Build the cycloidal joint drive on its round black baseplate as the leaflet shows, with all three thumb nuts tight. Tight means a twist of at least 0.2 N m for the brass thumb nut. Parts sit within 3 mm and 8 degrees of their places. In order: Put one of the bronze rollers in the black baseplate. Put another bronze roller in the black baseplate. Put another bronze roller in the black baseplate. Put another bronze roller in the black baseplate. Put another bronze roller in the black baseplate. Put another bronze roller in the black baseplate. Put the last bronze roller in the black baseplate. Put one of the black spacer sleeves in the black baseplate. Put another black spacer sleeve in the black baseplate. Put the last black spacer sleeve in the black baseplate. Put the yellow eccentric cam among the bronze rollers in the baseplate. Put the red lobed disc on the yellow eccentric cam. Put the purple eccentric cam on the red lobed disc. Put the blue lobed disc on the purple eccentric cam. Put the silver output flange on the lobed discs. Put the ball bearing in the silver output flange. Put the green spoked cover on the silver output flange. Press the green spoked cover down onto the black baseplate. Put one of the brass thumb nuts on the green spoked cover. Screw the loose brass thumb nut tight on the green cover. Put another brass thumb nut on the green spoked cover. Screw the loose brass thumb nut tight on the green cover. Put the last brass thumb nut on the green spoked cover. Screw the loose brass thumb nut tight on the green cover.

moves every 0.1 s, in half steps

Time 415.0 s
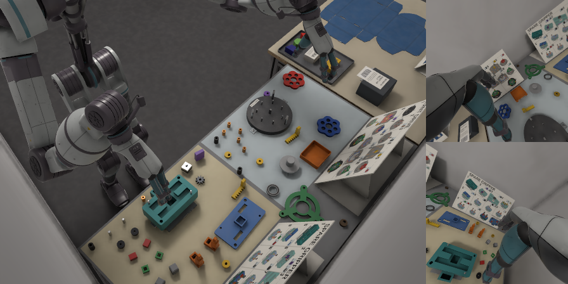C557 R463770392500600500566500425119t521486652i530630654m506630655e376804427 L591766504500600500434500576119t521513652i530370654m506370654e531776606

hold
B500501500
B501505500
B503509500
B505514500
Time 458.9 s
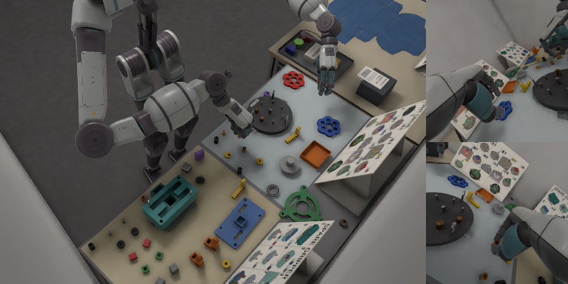C557 R535835481503600497579496439000t521544652i524573654m509555582e414787437 L617821527499588453502547588030t521467653i530417655m506417655e569778675

R551432530e581494500
R574442539499504502500e606500513
R589466549m500501498e617508528
R597480553500504500500e618508537
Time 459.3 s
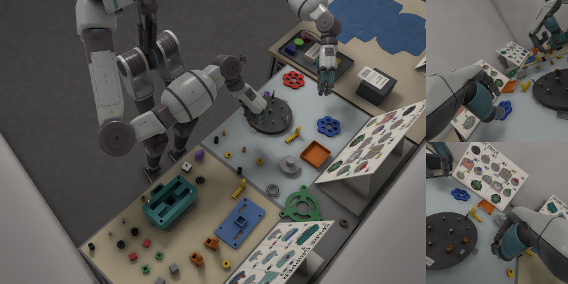C557 R549823489503600498578496438000t521544652i524573654m509555579e433786439 L617822527499588453502547588030t521467653i530417655m506417655e569778675

R593496552e607510540
R585512548500502500500e593512544
R567526538498502499500e567516541
R545540524498502499500e537518531
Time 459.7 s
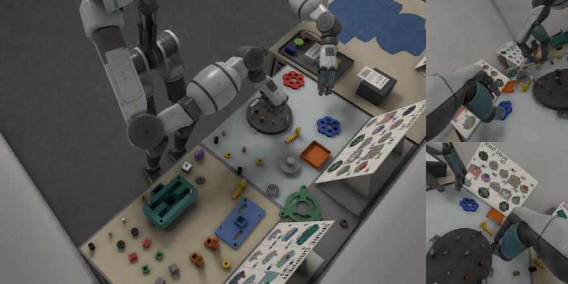C557 R567825499502600498577497436000t521544652i524573654m509556578e453789447 L617822527499588453502547588030t521467653i530417655m506417655e569778675

R521548512e510520522
R506540505e495516512
R500524500e492508504
hold
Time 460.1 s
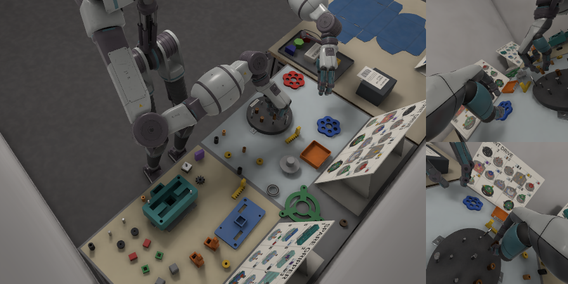C557 R569833501502600497576497436000t521544652i524573654m509556578e455792451 L617822527499588453502547588030t521467653i530417655m506417655e569778675

R498504499
hold
hold
R500504500
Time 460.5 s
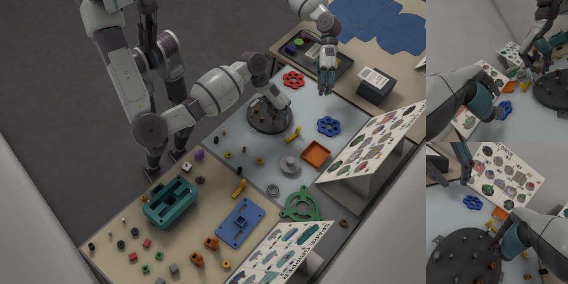C557 R569833501502600497577497436000t521544652i524573654m509556578e454792451 L617822527499588453502547588030t521467653i530417655m506417655e569778675

R498508499
R498510499
R498510499
R500512500
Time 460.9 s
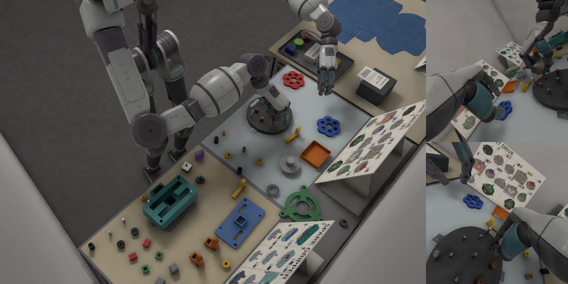C557 R569835500502600497577497436000t521544652i524573654m509556578e453793451 L617822527499588453502547588030t521467653i530417655m506417655e569778675

R500512500
hold
hold
R500500500
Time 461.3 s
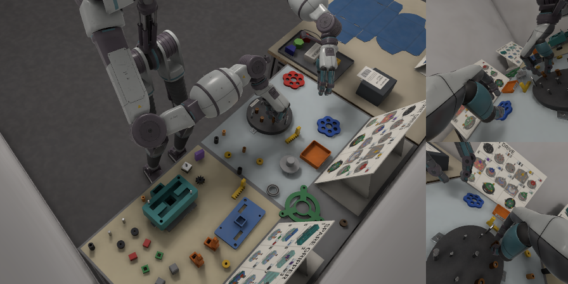C557 R569836500502600497577497436000t521544652i524573654m509556578e453793451 L617822527499588453502547588030t521467653i530417655m506417655e569778675

hold
hold
R500506500
R500514500
R500518500
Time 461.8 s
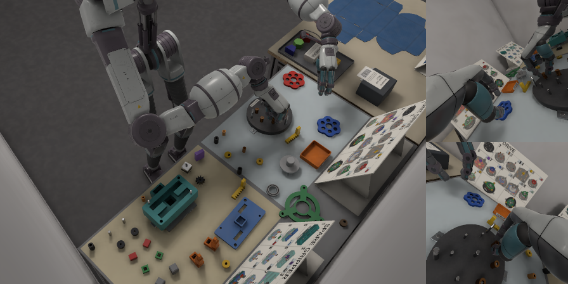C557 R569838500502600497577497436000t521544652i524573654m509556578e453794452 L617822527499588453502547588030t521467653i530417655m506417655e569778675

R500516500
R500512500
R500510500
hold
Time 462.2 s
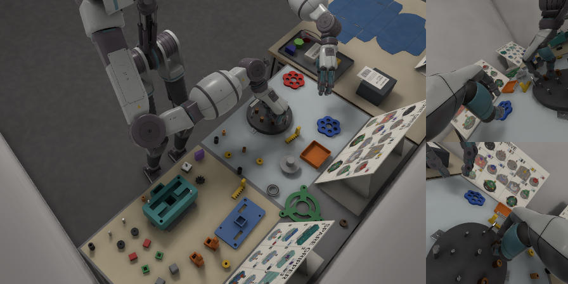C557 R569841500502600497577497436000t521544652i524573654m509556578e452795452 L617822527499588453502547588030t521467653i530417655m506417655e569778675

hold
hold
Rt501505499i501494498
Rt500502500i500498500
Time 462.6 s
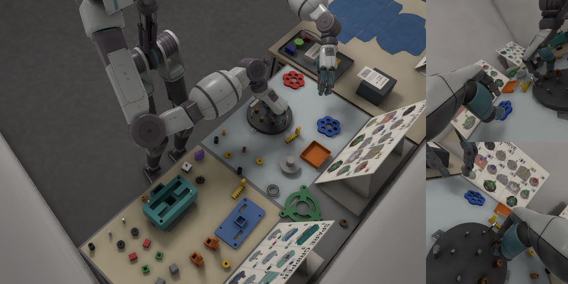C557 R569841500502600497577496436000t521543653i524573654m509556578e452795452 L617822527499588453502547588030t521467653i530417655m506417655e569778675

Rt500499500i500501500
hold
Rt500499500i500501500
Rt500499500i500501500
Rt500497500i499503500
Rt500494500i499506500m500498503
Rm500499505
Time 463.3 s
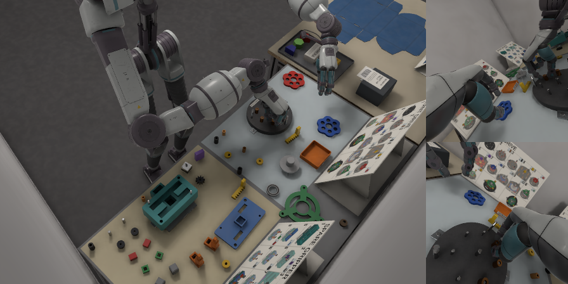C557 R569841500502600497577497436007t521539653i523578655m509555579e452795452 L617822527499588453502547588030t521467653i530417655m506417655e569778675

Rt500496500m500499510
R500498500
R500486500m500500504
R500470500m500500503e508484491
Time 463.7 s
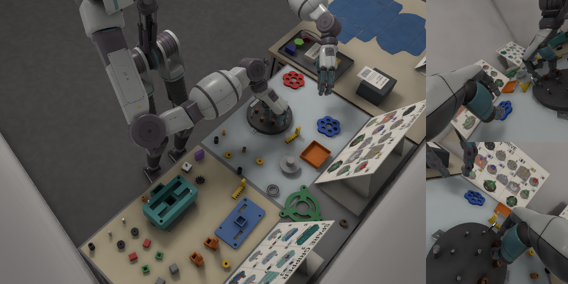C557 R569841500502600497577497436011t521536653i523581655m509554588e452795452 L617822527499588453502547588030t521467653i530417655m506417655e569778675

R500452500e512478486
R497440495500498500500m499500503e509474484
R477440478500494500500m499500503e483474470
R458446454500492500500m500501502e455468454
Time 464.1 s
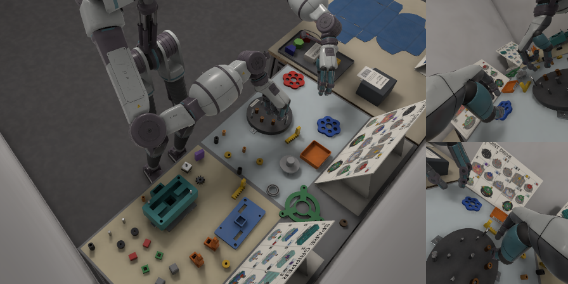C557 R568830500503600497577496436011t521535653i523581655m509554591e452790448 L617822527499588453502547588030t521467653i530417655m506417655e569778675

R439466436502490501500e424470447
R430484425502490501500e403472447
R425502421500490500500e389474451
R427510423500490500500e385474456
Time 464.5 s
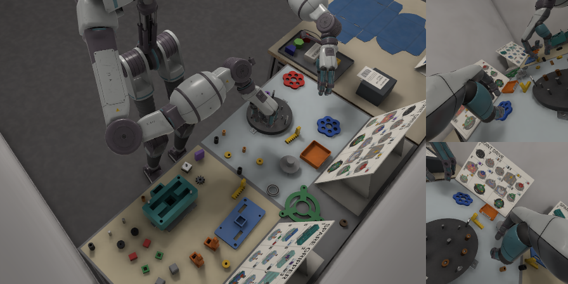C557 R554824484503600497582496443012t521535653i523581655m509554592e433784437 L617822527499588452502548588030t521467653i530417655m506417655e569778675

R428520427502490501500e388476466
R436530433502490501500e394478477
R450544448500490500500e414486488
R466552463501492498500e437496497
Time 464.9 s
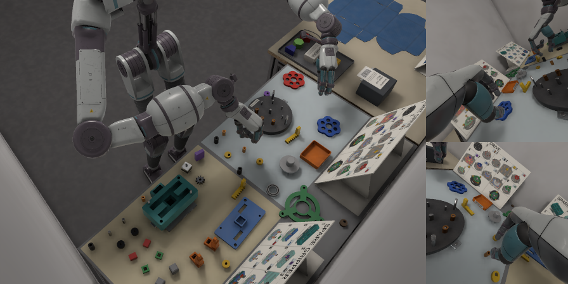C557 R541829472503600498585496448012t521535653i523581655m509554592e412779432 L617821527499588452502548588030t521467653i530417655m506417655e569778675

R481552479501494498500
R493540489500496500500
R498522499
hold
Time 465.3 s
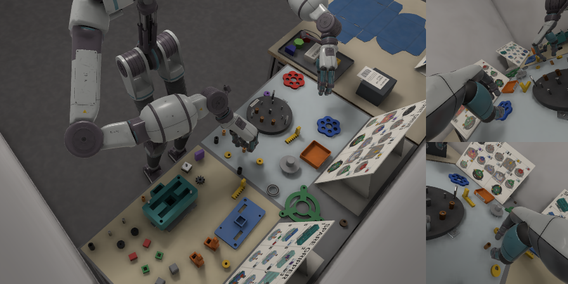C557 R538838468503600498588496452012t521535653i523581655m509554592e407781433 L617822527499588453502547588030t521467653i530417655m506417655e569778675

hold
hold
R505506507
R508510515
R508516515
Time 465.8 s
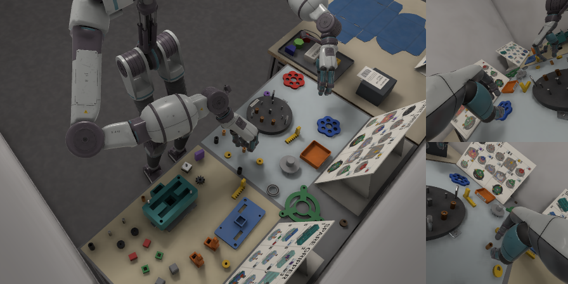C557 R538840469503600498588496452012t521535653i523581655m509554592e408782434 L617822527499588453502547588030t521467653i530417655m506417655e569778675

R505516509
R502518504
R500518500
R500516500
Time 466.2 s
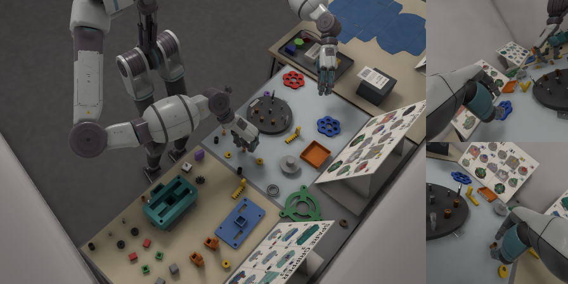C557 R539843470503600498588496452012t521535653i523581655m509554592e409784435 L617822527499588453502547588030t521467653i530417655m506417655e569778675

R500512500
R500508500
R500506500
hold
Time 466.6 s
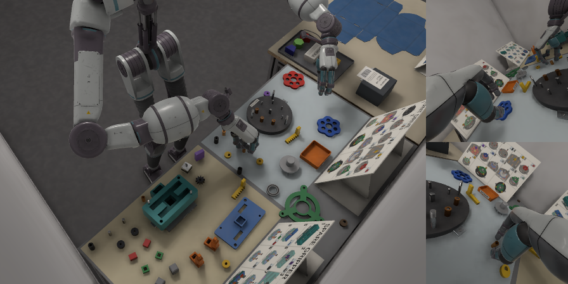C557 R539845470503600498588496452012t521535653i523581655m509554592e408785435 L617822527499588453502547588030t521467653i530417655m506417655e569778675

hold
hold
Rt500502500i500497500
Rt500506500i500496500
Rt500508500i500496500
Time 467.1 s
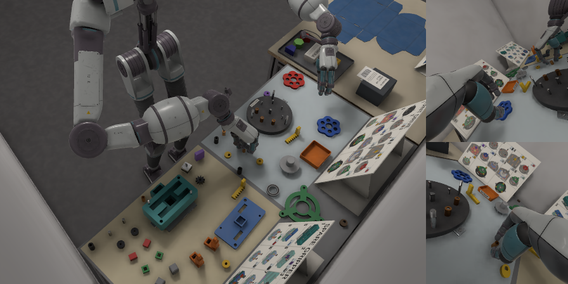C557 R539845470503600498588496452007t521539653i523578655m509554592e408785436 L617822527499588453502547588030t521467653i530417655m506417655e569778675

Rt500503500i500496500
Rt500503500i500496500
Rt500502500i500495500
Ri501497499
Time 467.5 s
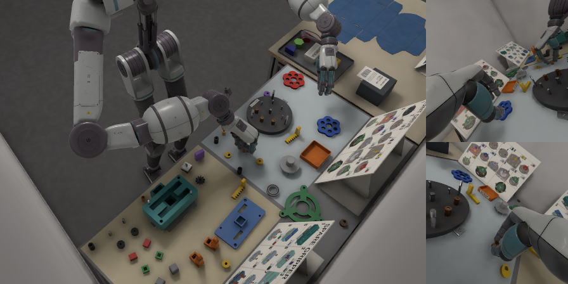C557 R539845470503600498588496452002t521542653i524574655m509554592e408785436 L617822527499588453502547588030t521467653i530417655m506417655e569778675

Rt501505499i501494498m500500497
Rt501508497i501493497m500499496
Rm500500496
R500494500t501509498i501493498m500500496
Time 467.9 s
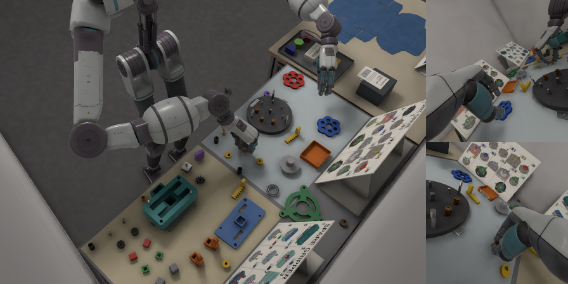C557 R539845470503600498588496452000t521544652i524573654m509554588e408785436 L617822527499588453502547588030t521467653i530417655m506417655e569778675

R500482500t501508498m500500496e502486491
R500464500m500500496
R500450500i501492498m500500496
R504440511
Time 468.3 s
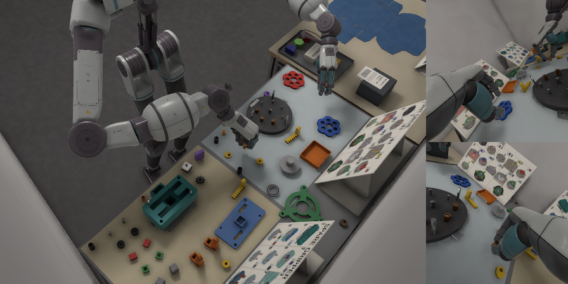C557 R539837470503600498587496452000t521544653i524573655m509555583e409782434 L617822527499588453502547588030t521467653i530417655m506417655e569778675

R509430526m500500496
R519430549e549488494
R527444570e568500503
R533462588m500501498e584514515
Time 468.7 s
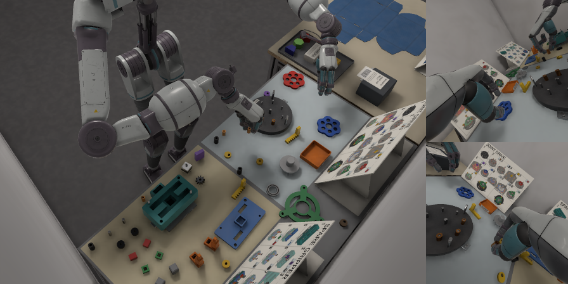C557 R543825482504600498587496452000t521544653i524573655m509555580e418780433 L617822527499588453502547588030t521467653i530417655m506417655e569778675

R536476598e590526526
R537486599e592528533
R537496599e592530540
R537500599e591530545
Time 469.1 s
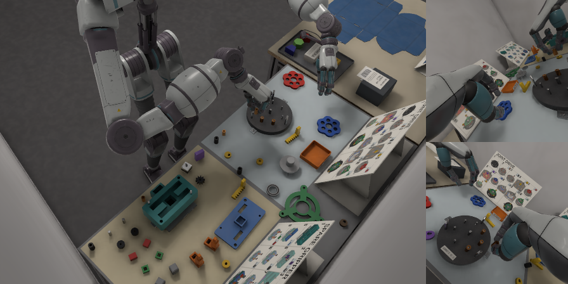C557 R551822502503600498588496452000t521544653i524573655m509556578e437786439 L617822527499588453502547588030t521467653i530417655m506417655e569778675

R537500599e588528550
R532508595e580528554
R530516585e568526552
R523530566e546524544
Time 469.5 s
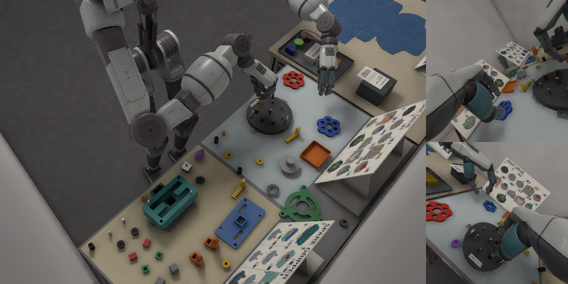C557 R558825521503600498588496452000t521544653i524573655m509556578e453792450 L617822527499588453502547588030t521467653i530417655m506417655e569778675

R515540541
R507542519
R500536506
R500524500
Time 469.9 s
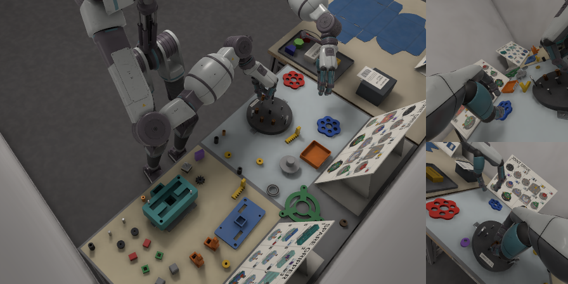C557 R559832525503600498587496452000t521544653i524573655m509556578e456796455 L617822527499588453502547588030t521467653i530417655m506417655e569778675

hold
hold
hold
R498502499
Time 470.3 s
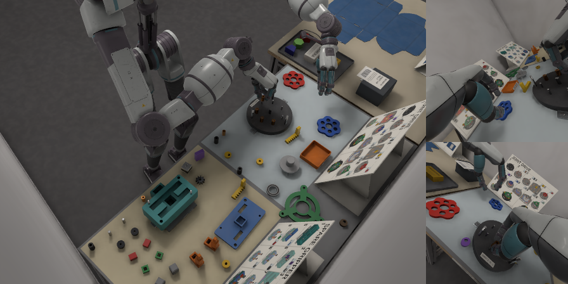C557 R559833525503600498588496452000t521544653i524573655m509556578e455797455 L617822527499588453502547588030t521467653i530417655m506417655e569778675

R498506496
R498508496
R498510499
R500512500
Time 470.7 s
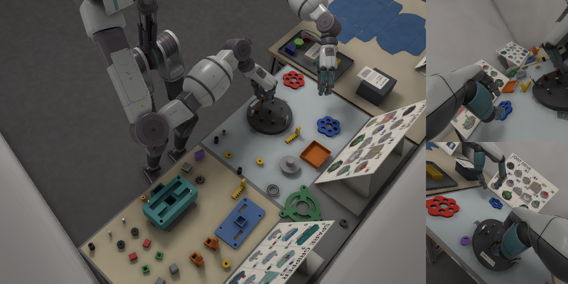C557 R559835525503600498588496452000t521544653i524573655m509556578e454797455 L617822527499588453502547588030t521467653i530417655m506417655e569778675

R502512501
hold
R500502500
hold
